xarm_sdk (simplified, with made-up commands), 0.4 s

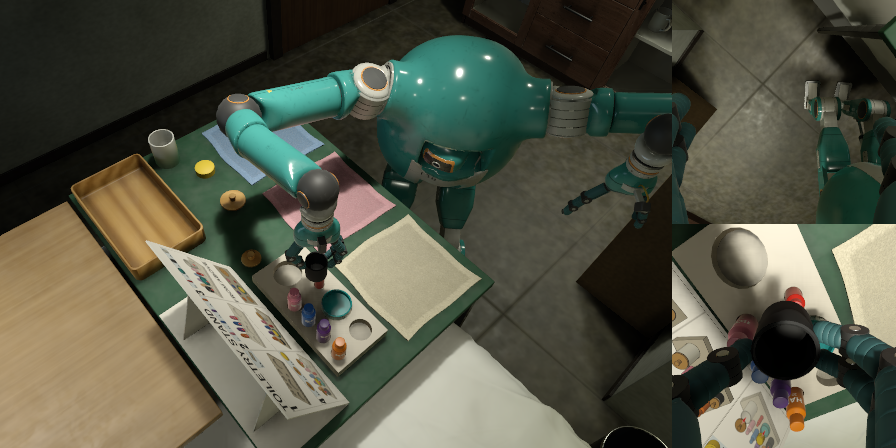R 503 -292 156, -1 0 -100, -39 92 0, 40, tips 0 -29 145, 12 28 147, -12 28 146. L 331 301 223, 0 0 -100, 0 -100 0, 126, tips 0 75 145, 12 -74 147, -12 -74 147. Base. Camera 1049 -225 1057, -58 -3 -81, -13 99 5
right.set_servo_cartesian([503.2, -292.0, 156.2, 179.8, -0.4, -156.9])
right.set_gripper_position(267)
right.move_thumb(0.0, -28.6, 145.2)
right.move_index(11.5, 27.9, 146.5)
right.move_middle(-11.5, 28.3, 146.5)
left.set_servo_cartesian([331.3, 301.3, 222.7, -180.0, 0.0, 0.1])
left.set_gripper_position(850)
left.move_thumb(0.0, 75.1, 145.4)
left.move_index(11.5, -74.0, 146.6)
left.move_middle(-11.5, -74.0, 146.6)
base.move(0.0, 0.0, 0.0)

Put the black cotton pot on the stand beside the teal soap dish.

right.set_servo_cartesian([553.7, -222.5, 155.5, 179.6, -0.1, -166.7])
right.set_gripper_position(168)
right.move_thumb(0.0, -16.4, 141.5)
right.move_index(11.5, 17.5, 144.2)
right.move_middle(-11.5, 18.4, 144.0)
left.set_servo_cartesian([330.9, 301.7, 222.8, -180.1, 0.0, 0.1])
base.move(0.0, 0.1, 0.0)
